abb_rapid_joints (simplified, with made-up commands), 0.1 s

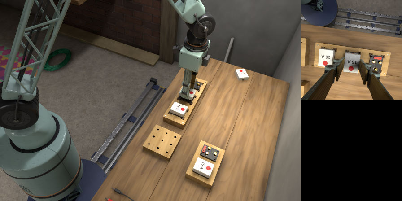R joints 45 28 113 0 39 -136, 508 -473 94, 0 0 -100, 100 1 0, 49. Torso joints 50. Base. Camera -238 -691 886, 58 32 -75, 48 -88 0
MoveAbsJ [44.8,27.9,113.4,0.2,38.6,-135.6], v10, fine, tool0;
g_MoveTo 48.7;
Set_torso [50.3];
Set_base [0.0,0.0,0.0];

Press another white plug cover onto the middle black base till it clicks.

MoveAbsJ [44.8,28.1,113.6,0.2,38.3,-135.5], v10, fine, tool0;
g_MoveTo 39.0;
Set_base [-0.1,-0.1,0.0];
